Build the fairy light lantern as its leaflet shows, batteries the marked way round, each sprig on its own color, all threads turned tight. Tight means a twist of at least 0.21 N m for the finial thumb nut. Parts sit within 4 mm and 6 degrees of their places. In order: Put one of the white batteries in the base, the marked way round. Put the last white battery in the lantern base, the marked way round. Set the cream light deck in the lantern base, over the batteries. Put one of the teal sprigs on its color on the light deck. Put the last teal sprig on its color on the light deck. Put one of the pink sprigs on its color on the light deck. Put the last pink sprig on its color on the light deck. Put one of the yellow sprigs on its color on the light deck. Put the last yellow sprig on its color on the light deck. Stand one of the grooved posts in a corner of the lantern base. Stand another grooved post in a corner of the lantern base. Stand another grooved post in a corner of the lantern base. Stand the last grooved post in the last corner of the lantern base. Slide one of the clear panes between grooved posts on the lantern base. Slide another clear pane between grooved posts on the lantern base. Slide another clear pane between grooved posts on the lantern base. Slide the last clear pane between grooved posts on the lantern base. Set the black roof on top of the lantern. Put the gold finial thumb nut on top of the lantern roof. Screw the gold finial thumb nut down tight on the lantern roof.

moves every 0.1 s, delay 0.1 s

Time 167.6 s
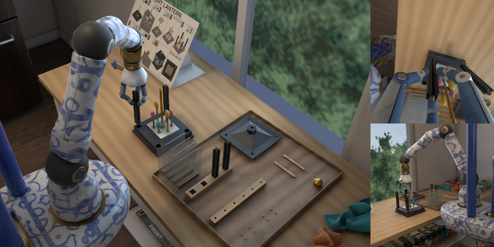C543 R455748540500600500593500537014t500485646i515508646m489507647e441644471

R500504499499506498500
R500504499500505498500
R500502499500503499500t501506498m506496496
R501500499500502500500
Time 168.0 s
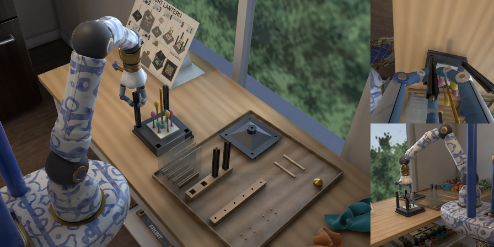C543 R455750540502600500595498530014t500485646i515508646m489507647e441644472

hold
R500500499
hold
hold
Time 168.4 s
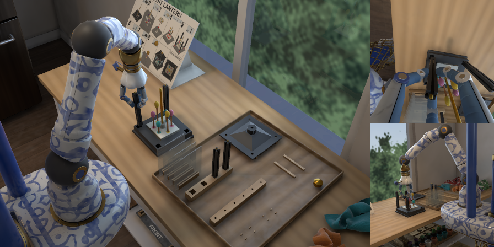C543 R455750539502600500596498529014t500485647i515508646m488506646e441644472

hold
hold
R500500500500499501500
R500502501500498502500
R501503501500497503500
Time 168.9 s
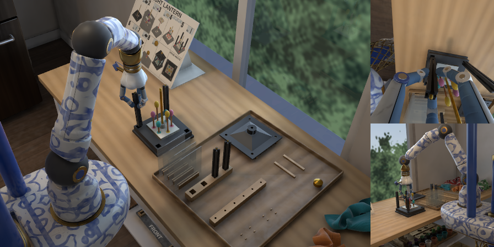C543 R455750539501600500596499530014t500485647i515508646m488506646e441644472

R501504501500496503500
R500506500500497502500
R500507500
R500504500t501507497m506497497
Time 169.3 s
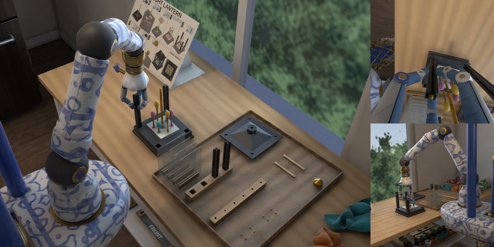C543 R455753539497600499594503534014t500485647i515508646m488506646e443645473

hold
hold
R500503500
R500507500
R500509500
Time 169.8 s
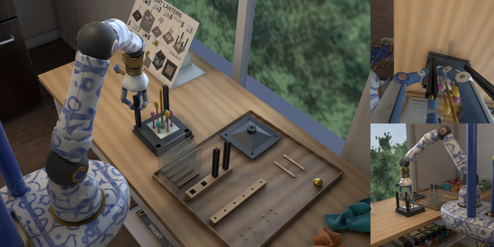C543 R455754540498600500594502534014t500485647i515508646m488507646e444646474

R500509499
hold
hold
hold
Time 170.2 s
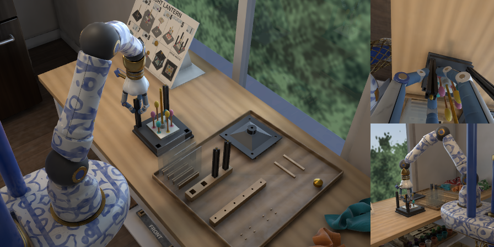C543 R455757539498600499594503534014t500485647i515508646m488507646e444647475

R500500500t500503499i495497498m503499499
Rt500501500i499500500m501500500
Rt500499500i501500500m499500500
Rt500498500i502501500m499501500
Rt500498499m498501499
Rt500497500i502501500m497502500
Rt500493500i506503500m493504500
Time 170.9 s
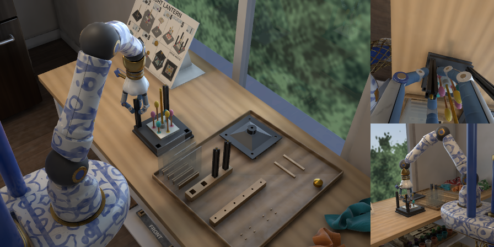C543 R455757539498600499594502534019t500483647i517510647m486508646e444647475

Ri504503500
Ri502502500m495503500
hold
hold
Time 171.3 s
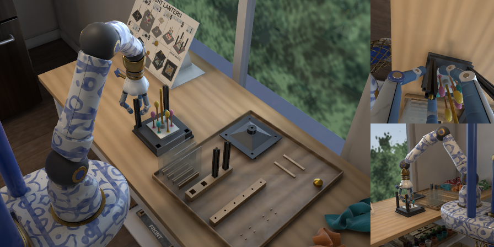C543 R455757539498600499594502534032t500476647i521512647m480512646e444647475

hold
R500495500
R500488500t500499500i501500500m499501500
R500476500
R501466499
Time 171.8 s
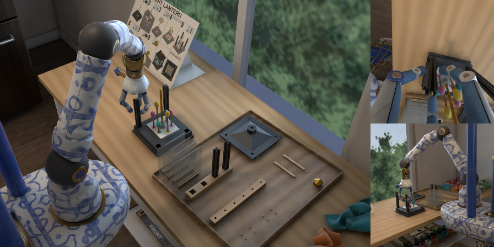C543 R455755539498600500594502534032t500476647i521512647m479512647e444646474

R505456496
R510451491500499500500
R520454484
R529461477499498500500
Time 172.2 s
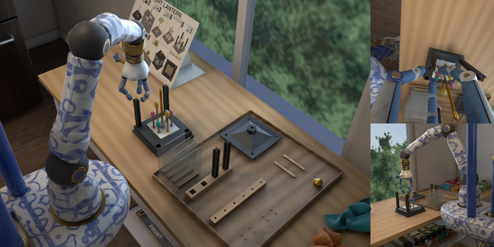C543 R457738538498600500594502534034t500475647i521512647m478513647e439641466

R537471471499498500500
R541479467500498500500
R544488466500498500500
R545495465
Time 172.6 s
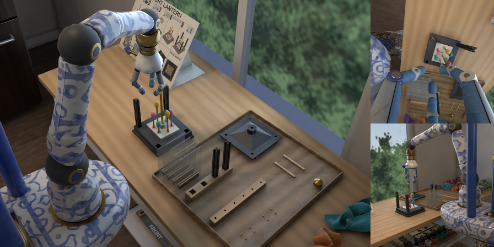C543 R471725526498600500593502537034t500475647i522512647m478513647e436638457

R545501465499498499500
R545504465
R544508464500498499500
R543512464500498499500
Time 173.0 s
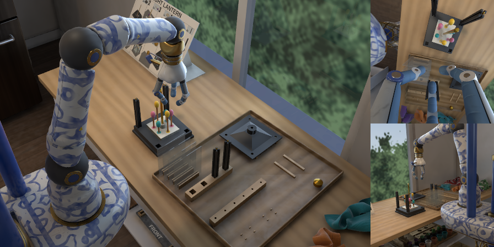C543 R492724509498600500592502539034t500475647i522512647m478513647e440638453

R541515464500498499500
R540517464500498498500e520505493
R539520464
R536521464500498499500
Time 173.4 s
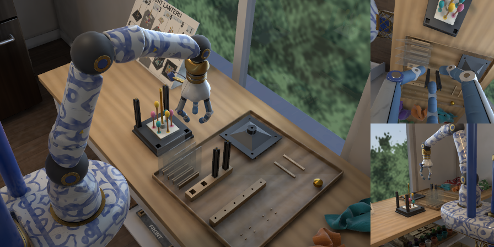C543 R509731494499600501591501542034t500475647i522512647m478513647e448640450

R529520468
R522518473
R514514481
R508510489
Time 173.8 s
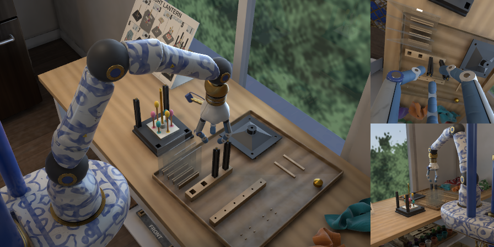C543 R519739482499600501590501544034t500475647i522512647m478513647e454642448

R503505495
R501501499
R500500500500499499500
hold
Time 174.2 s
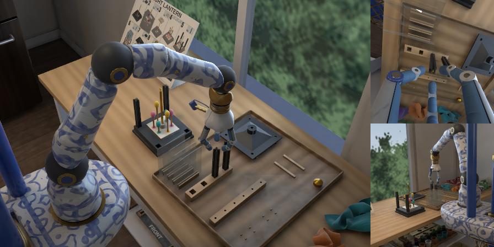C543 R521741479499600500590500544034t500475647i522512647m478513647e456643448

hold
hold
R500503500
R500508500
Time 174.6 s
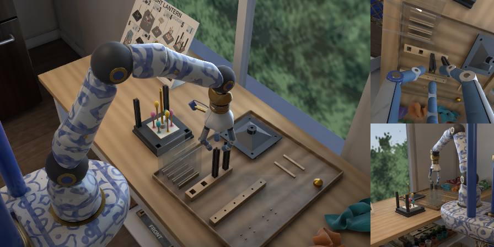C543 R522742479500600500590500544034t500475647i522512647m478513647e456643448

R501515500499501500500
R501521500
R500525500500500499500
R500527500
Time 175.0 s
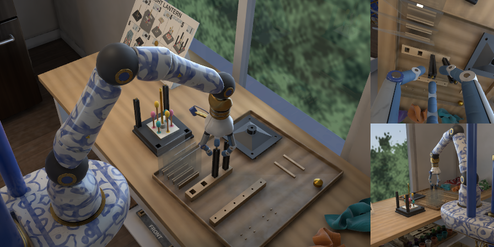C543 R522749479500600500590500544034t500475647i522512647m478513647e458644449

R500528500
R500526500
R500520500
R500512500
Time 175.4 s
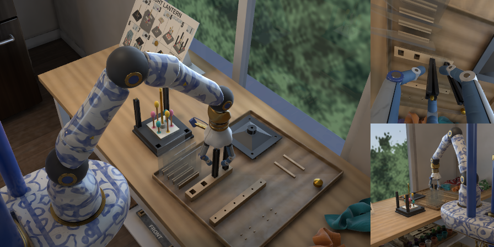C543 R522760479501600500590500544034t500475647i522512647m478513647e463648450

R500506500
hold
hold
Rt500504500i497499500m502499500
Rt500506500i496497500m504497500
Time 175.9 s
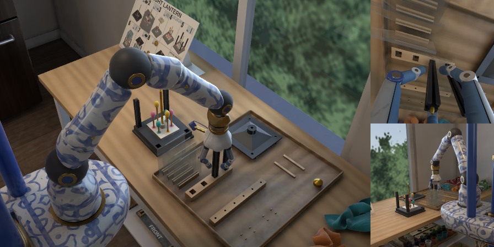C543 R522762479501600500590499544034t500475647i522512647m478513647e465649451

Rt500506500i496497500
Rt500506500i496497500m504497500
Rt500506500i495498500m504498500
Rt500506500i495498500m504498500
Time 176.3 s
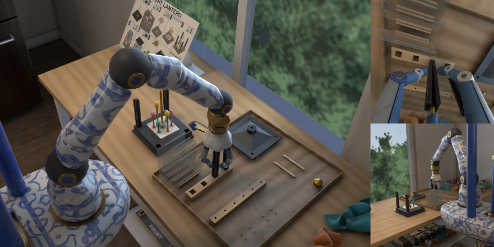C543 R522762479501600500590499544022t500483647i517509647m483510647e465649451

Ri498499500m505498500
Rt500500499i500500499m505498500
Rm505497500
Rt500504499i495497498m502498499
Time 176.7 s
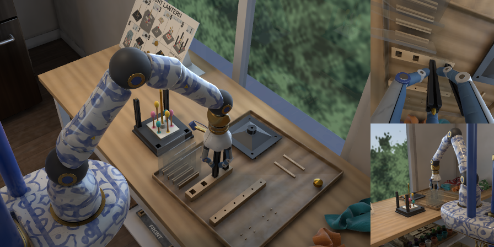C543 R522762479501600500590499544017t500485647i516510647m487508647e465649451

Rt500509497i490494496m505497496
Ri491494497m504498497
Rt500507497
hold
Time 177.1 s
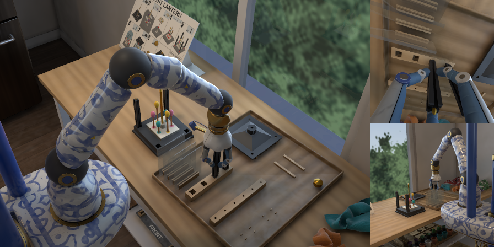C543 R522762479501600500590499544015t500487647i515510647m487507646e465649451

Rm505497497
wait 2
R500495500i492493495m506497497
R500489500
R500483500
R500479501i492493496
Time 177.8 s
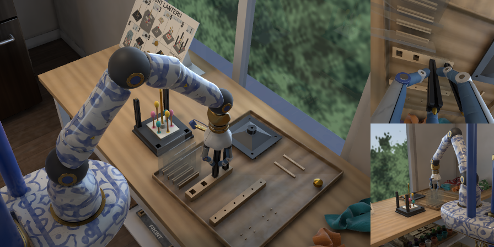C543 R522760479501600500590499544014t500487647i515510647m487507646e464648450

R498474504t500507497i491493496m507497497
R495470509i491492495m508497496
R490473521t500508497
R484479533500501501500m507497497
